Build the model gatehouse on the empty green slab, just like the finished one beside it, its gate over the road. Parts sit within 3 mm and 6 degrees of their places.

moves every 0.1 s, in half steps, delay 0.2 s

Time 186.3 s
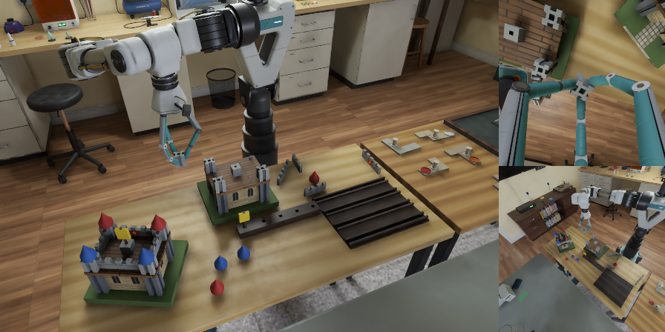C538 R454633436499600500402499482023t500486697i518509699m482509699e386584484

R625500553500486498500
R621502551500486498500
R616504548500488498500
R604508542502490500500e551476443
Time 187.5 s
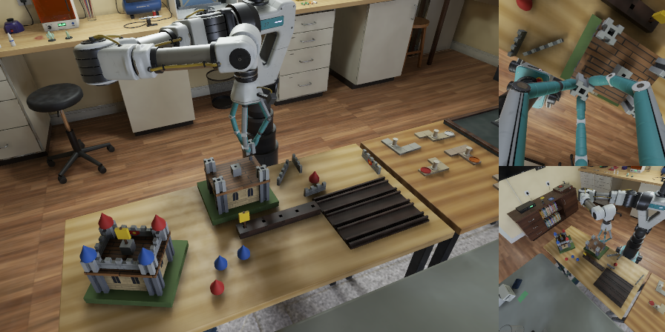C538 R498640454500600500406500466023t500486697i518509699m482509699e412575453

hold
hold
R504504500500500502500
R506508500498500508500
R508512500497500512500
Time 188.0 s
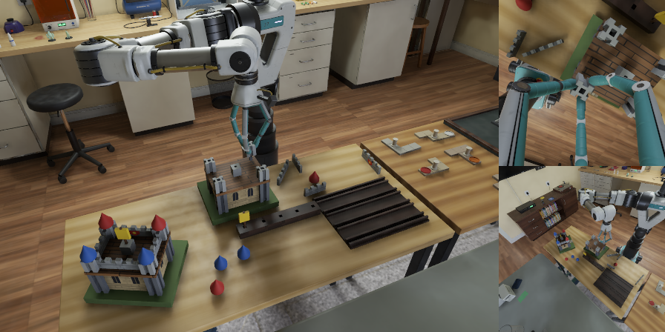C538 R498641454500600500406500466023t500486697i518509699m482509699e412575453

R508512498
R506510498
R504508498
R502506500
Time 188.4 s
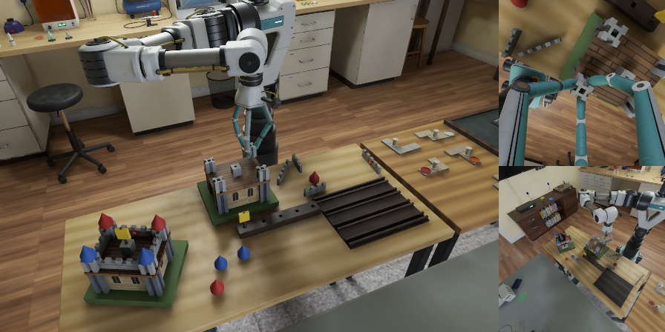C538 R498643454495600499406495466023t500486697i518509699m482509699e415575450

R504506500
R502506500
R502508498
R502508498
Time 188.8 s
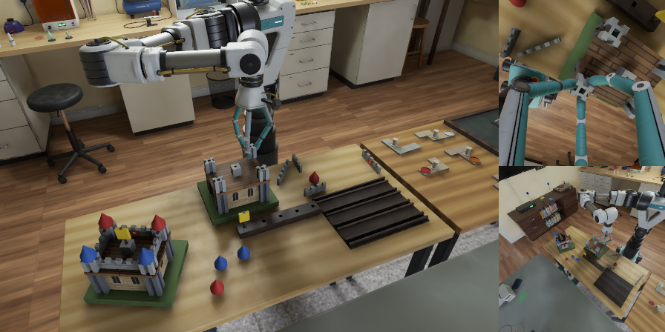C538 R498643454495600499406495466023t500486697i518509699m482509699e416575449

R504510498
R504512500
R504512500
R502512500
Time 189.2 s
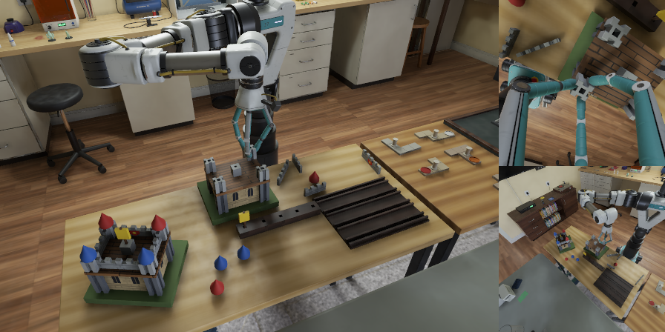C538 R498644454495600499406495466023t500486697i518509699m482509699e416575450

R502510498
R502508498
R504506498
hold
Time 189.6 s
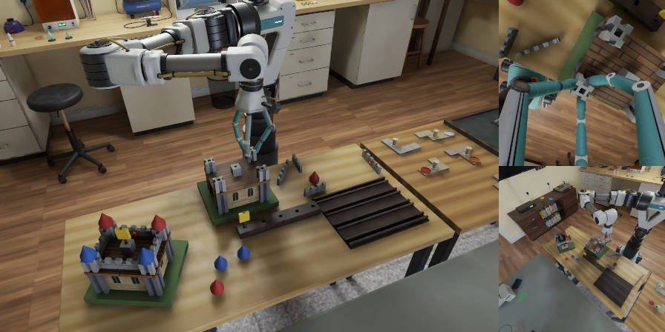C538 R498646454495600499406495466023t500486697i518509699m482509699e416576449

R504504500
hold
hold
Rt500503499i493497498m508497498
Rt500499500i499500500m500499500
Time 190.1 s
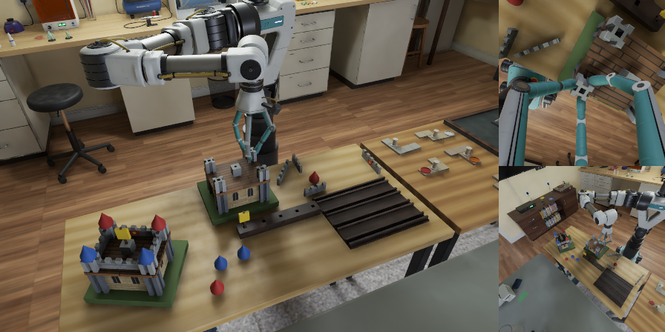C538 R498646454495600499406495466024t500486697i519509699m482509699e416576449

Ri501500500m499500500
Rt500498500i501501500m498501500
Rt500498500i501501500
Rt500497500i502502500m498502500
Rt500487501i507505500m493505500
Rt500481502i508506500m492506500
R502502498t500486502
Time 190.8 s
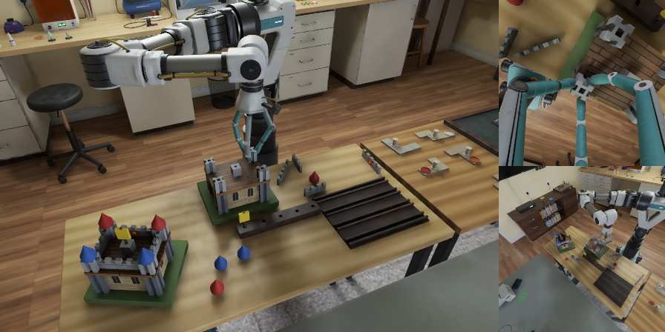C538 R498647454495600499406495466030t500483697i521511699m479511699e416576449

Rt500495501i502502500
hold
hold
R504494498
R504480498
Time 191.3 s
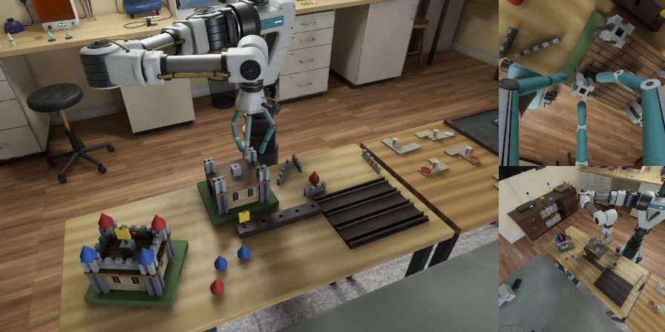C538 R498647454495600499406495466053t500467699i528516699m472516699e416576449

R510462501500504500500
R518448505500512500500e498474504
R539454516500524500500
R567474528498536498500
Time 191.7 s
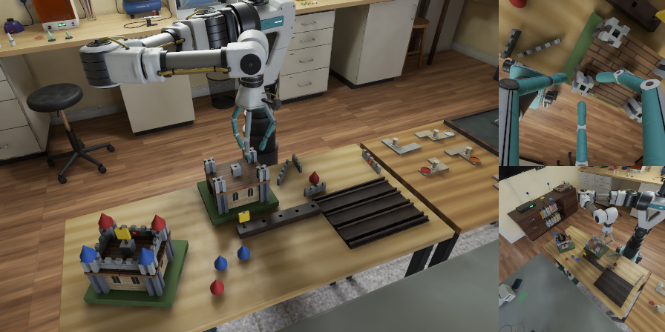C538 R499642454495600499406495468052t500467699i528516699m472516699e416575449

R588508537498548496500
R600540541500558496500
R590568539500562494500
R570586532500560494500e557516475
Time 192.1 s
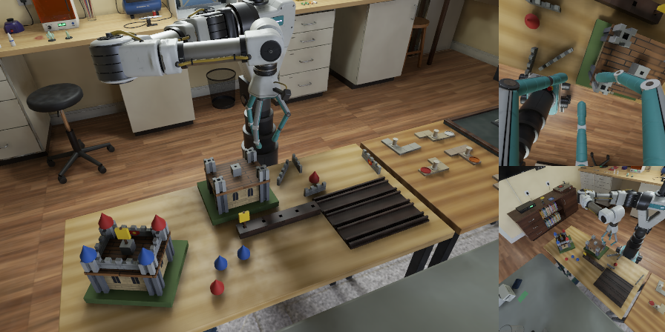C538 R510639459496600499401496489052t500467699i528516699m472516699e426571444

R547594521500552494500
R527590511500544496500
R516582507500534496500
R508570502500524498500
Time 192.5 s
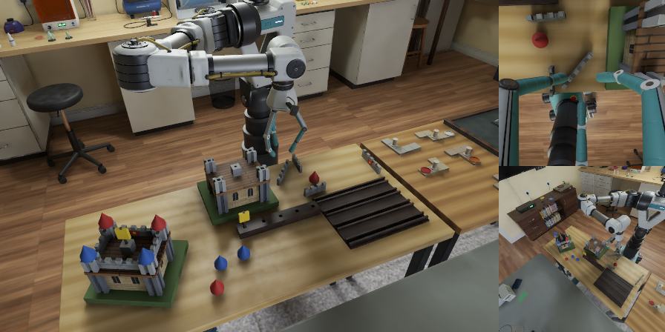C538 R522653465499600500403499523052t500467699i528516699m472516699e439573437

R504552500500514498500
hold
hold
hold
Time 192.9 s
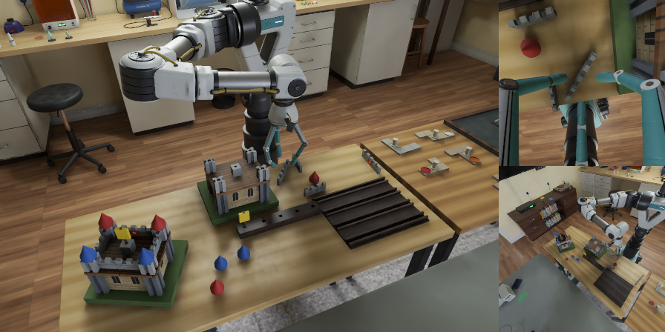C538 R523664465500600500407500536052t500467699i528516699m472516699e441579436

R504504500
hold
Rt500503500i498499500m502499500
R504514496t500508500i493497500m507496500
R506528496t500512500i490495500m510494500
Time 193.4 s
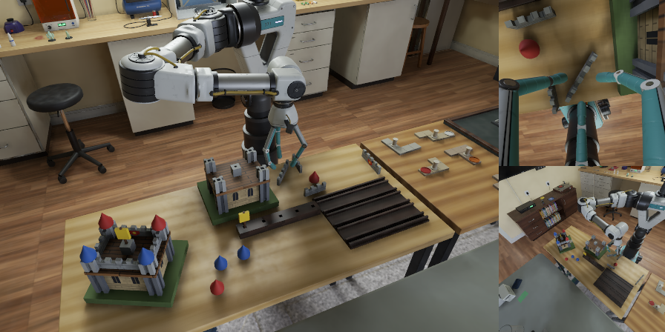C538 R523664465500600500407500537052t500467699i528516699m472516699e441580436

R506538496t500501500i499500500m501500500
R504540496t500505499i493496499m507496499
R502534498t500502500i499499500m502499500
R502528500i497498500
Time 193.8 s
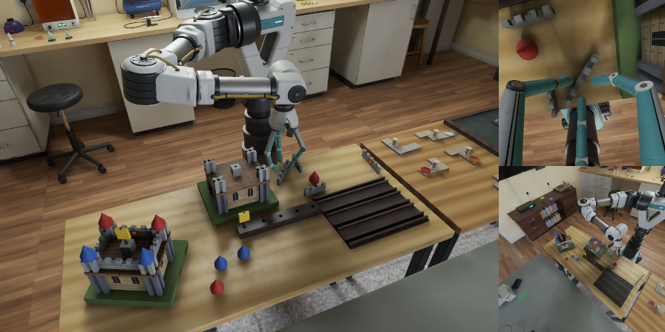C538 R523668465500600500407500537034t500477699i521512699m479512699e442581436

R502518498i499500500m501500500
Rt500505498i493496498m507496498
R502506500t500501500i500500501m501500500
Rt500504499i496497499m504497499
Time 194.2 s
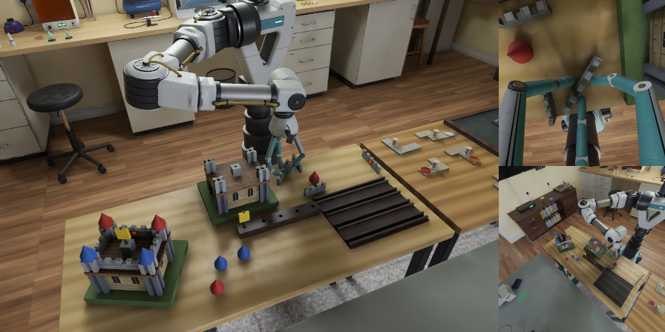C538 R523672465500600500407500537030t500479699i519511699m482511699e442584436

Rt500498501i502501501m497502501
Rm498501501
Rt500502501i498499501m502499501
Rm503498501
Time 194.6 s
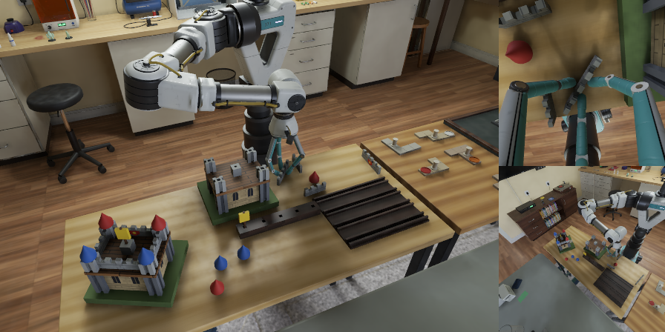C538 R523673465500600500407500537023t500482699i515509698m485509698e442584436

Rt500504500m504498500
Rt500505500i496498500m504498500
Rt500505500i496498500m504497500
Rt500505500i496498500m504497500
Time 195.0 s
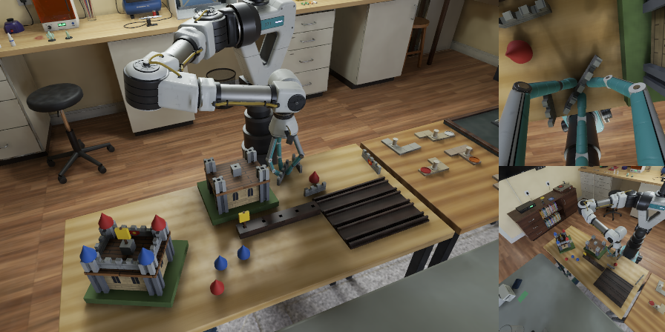C538 R523673465500600500407500537018t500485699i513508699m487508700e442584436

Rt500499500i496497500m500499500
Rt500499500i496497500
Ri496497500
Ri495497500
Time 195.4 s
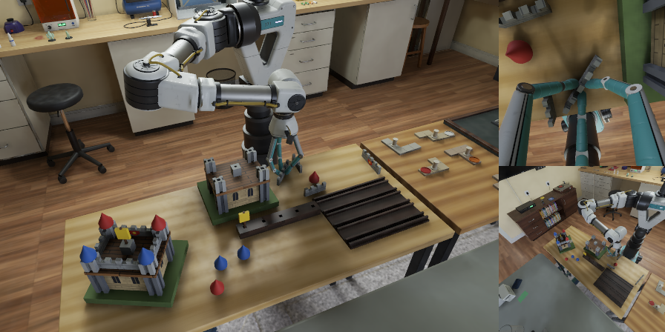C538 R523673465500600500407500537012t500487700i509506700m489506700e442584436

Ri495496500
Rt500503499i498498499m502499499
Rt500507497i494495496m507496497
Rt500512496i490493494m512494495
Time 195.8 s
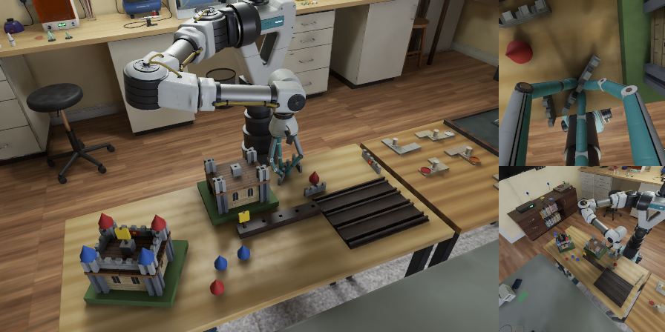C538 R523673465500600500407500537010t500486700i505504701m489506700e442584436

Rt500512496i488491494m513493495
Ri489490494m509493496
R502494498m508493497
R502482498i490489494m507493497e486482505
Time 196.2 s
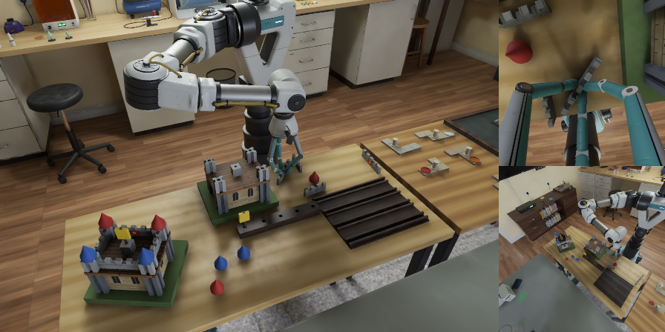C538 R523673465500600500407500537004t500488699i504505699m494504698e442584436

R502466498500506500500e480472505
R502450496500510500500
R498434494500518500500
R493420488502524498500i491488495
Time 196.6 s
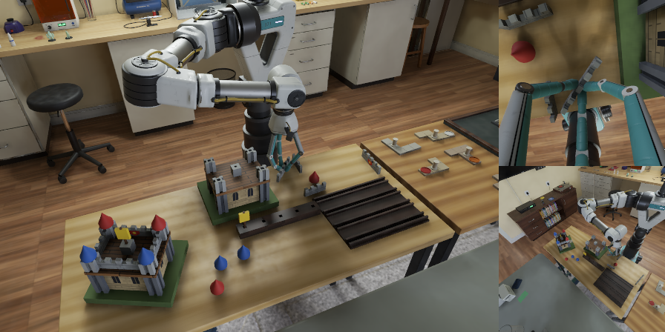C538 R523669465500600500408500538004t500488699i503504699m494504698e442582436

R485410479502530498500
R476404467502536498500
R465404452502544498500
R451410439502548496500
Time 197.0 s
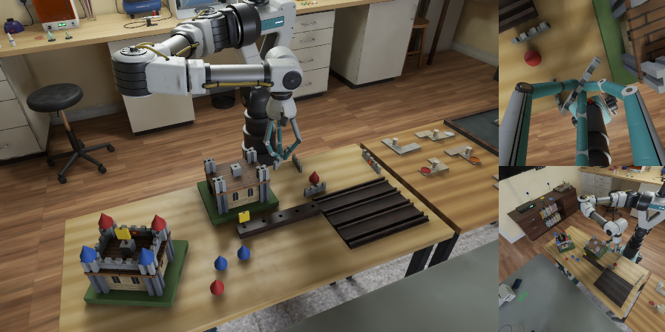C538 R521655462502600500414501551004t500488699i504504699m494504698e437577438

R440422429504550496500e403482557
R432436418504550496500i492488495m506493497
R430454414504548498500
R430470414504544498500
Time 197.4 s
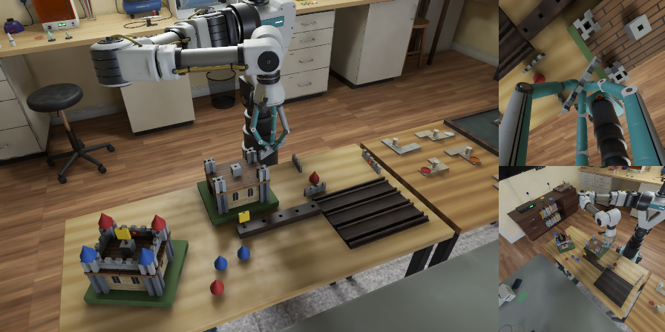C538 R512639452504600501432502573004t500488699i504504699m494504698e425573444

R434480420502538500500
R442488427502532500500
R449496435502526500500
R457504444502520500500i493487495m505493498
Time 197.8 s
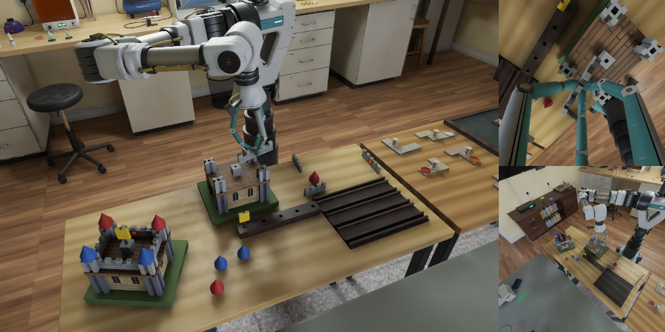C538 R500633438506600502453501588004t500488699i504503699m494504698e413574452

R468514458500516500500
R481524475500510500500
R495524488
R500518496
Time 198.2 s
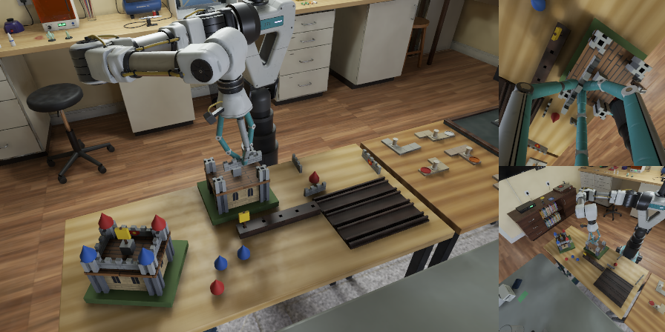C538 R493634429507600503464500593004t500487699i504503699m494503698e408575456

hold
Rm504493497
hold
hold
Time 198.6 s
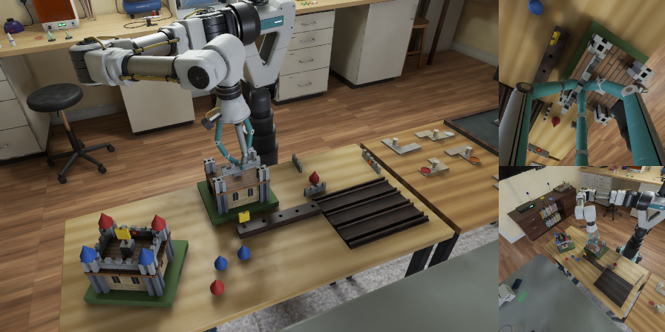C538 R492637428507600503465500594004t500487699i504503699m494503698e407576456

R502504498498500500500
R500508500494500498500
R498510500494498496500t500513496i493489496m503493498
R500510500
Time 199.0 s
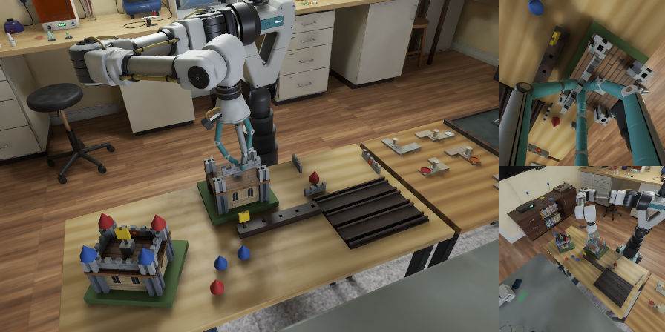C538 R492637428507600502465501594004t500487699i504503699m494503698e407576456

R502510500
R504510500
R502510498
R500508498
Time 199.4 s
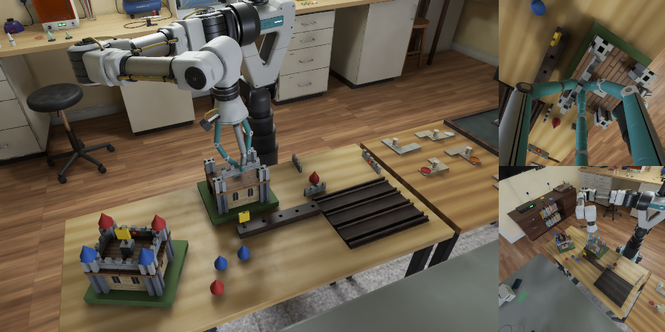C538 R492638428509600500465503593004t500487699i504503699m493503698e405577458

R498508498
R498508498
R500508498
R502508498
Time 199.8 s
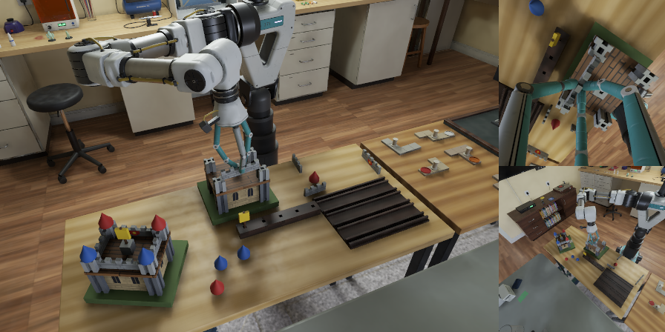C538 R491639428509600500465503593004t500487699i504503699m493503698e405578458

R504510498
R504512498500500502500
R506512498498500504500
R506512500498500506500
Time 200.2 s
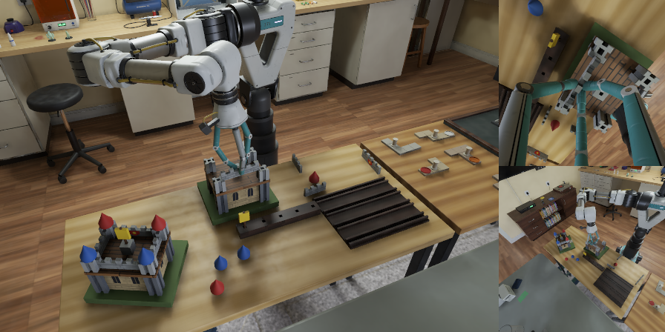C538 R491641428509600500465503593004t500487699i504503699m493503698e404578459

R506514500498500508500
R506514500498500508500t501513495m502492498
R506516500498500508500
R506516500498502506500
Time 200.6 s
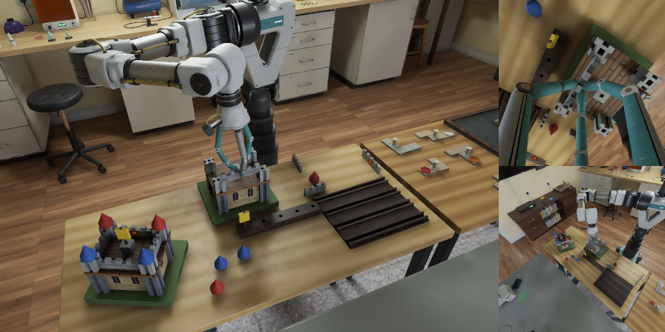C538 R491642428506600499464503593004t500487699i504503699m493503698e406578457

R506516500498500504500
R504514498
R502512498500500502500
R502512498
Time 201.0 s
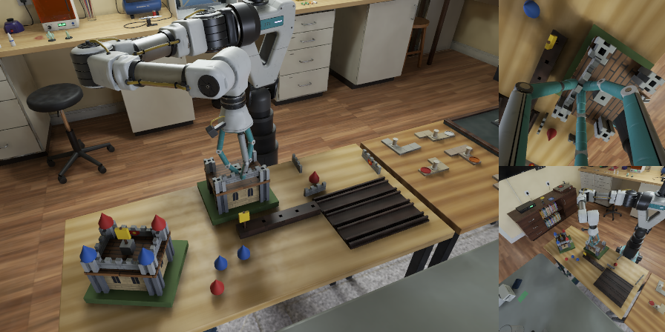C538 R492645429503600497464504593004t500487699i504503699m493502698e408578456

R502512498
R504512498
R504512498
R504510498
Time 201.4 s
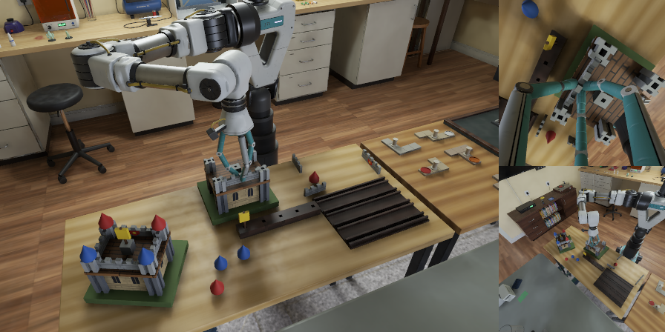C538 R491647428502600497465503593004t500487699i504503699m493502698e408578456

R502508498
R502506500
hold
hold
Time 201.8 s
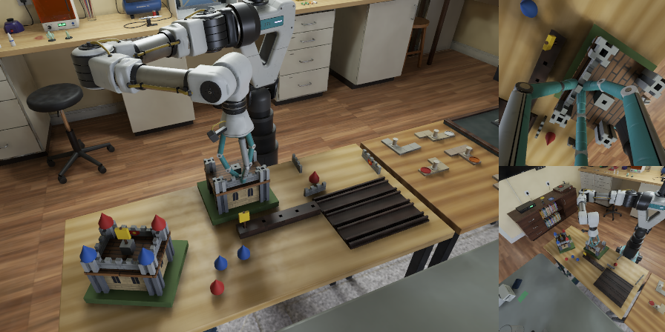C538 R492648428502600497465503593004t500487699i504503699m493502698e408578455

hold
hold
Rt500507498i496495498m501496499
Rt500501500i500500501m501500500
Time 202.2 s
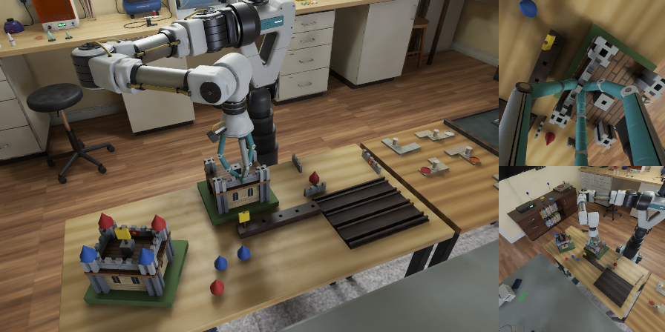C538 R492648429502600497465503593004t500487699i504503699m493502698e408579456

Rt500499500i501500500m499500500
Rt500498500i502500500m498501500
Rt500498499i502500499
Rt500498500i503501500m497501500
Rt500492500i512507500m491505501
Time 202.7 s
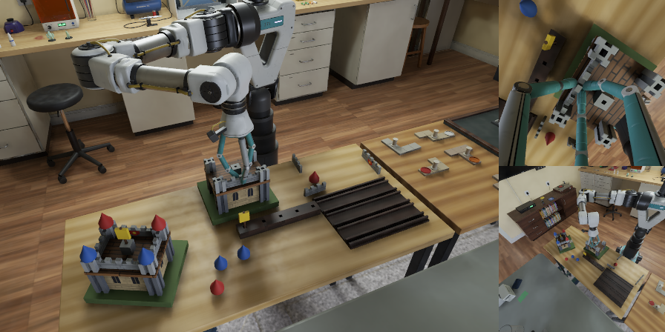C538 R492648429502600497465503593008t500484699i505504699m492504698e408579456

Rt500491500i514508500m489507500
Rt500494500m491506501
Rt500499500
R502494498
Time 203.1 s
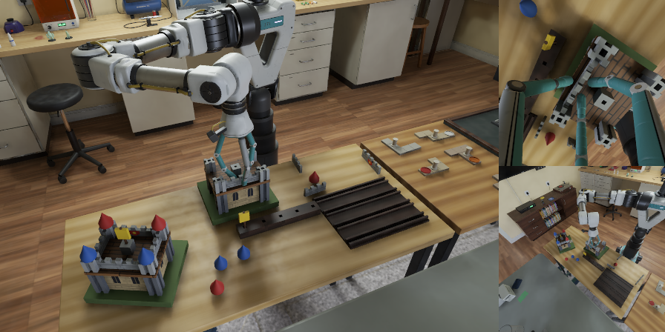C538 R492648429502600497465503593030t500476699i517510699m483509699e408579456

R502480498t500501500e483490515
R506462502500496500500m500501500
R513448511500490500500
R529450528500478502500
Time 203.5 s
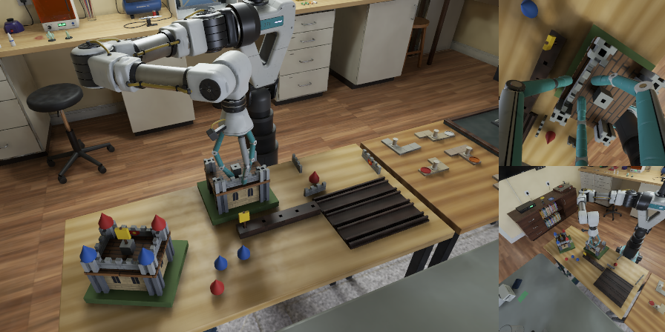C538 R491646429502600497465503593034t500476699i520512699m480511700e408578456

R549464549500466502500
R570482570500452502500
R586494585500440502500
R593502593500430502500e560478461
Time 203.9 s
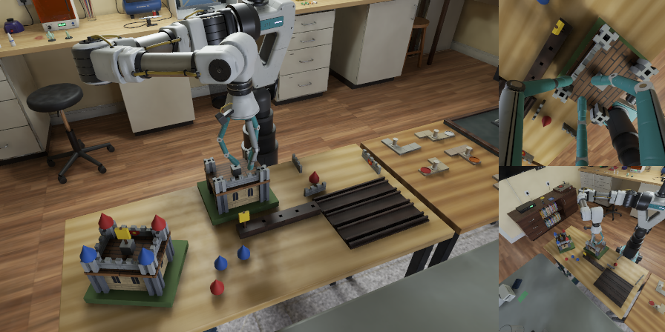C538 R497638434502600497452504587034t500476699i520512699m480512700e410575454

R595506597502424504500e572476456
R595510597502420504500e583478454
R593518597502418502500e590484457
R591532593502418502500
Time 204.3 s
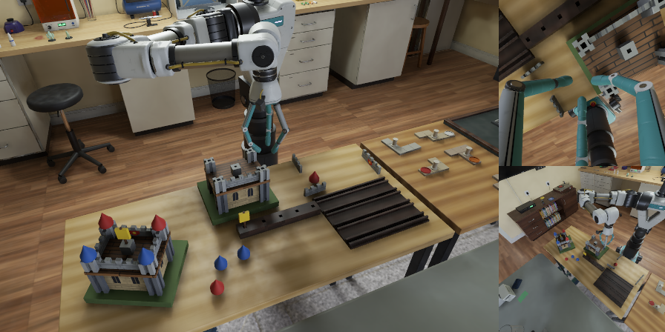C538 R512638450501600498420502560034t500476699i520512699m480512700e423571445

R585546589502420502500
R578562578502426500500
R563574565504436500500
R548582547502446500500
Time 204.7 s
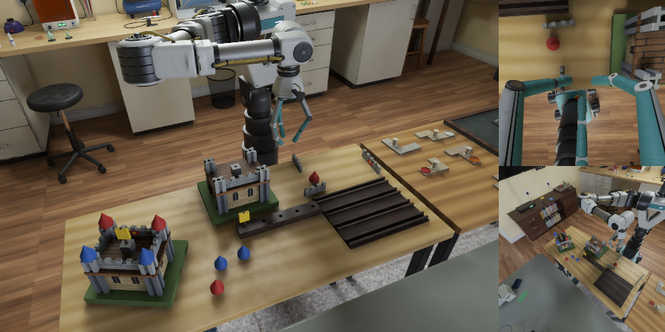C538 R527643466500600498401500516034t500476699i520512699m480512700e443570436

R530582532502456500500e539530490
R519576517502466500500
R512566509502476498500
R506550502500486498500
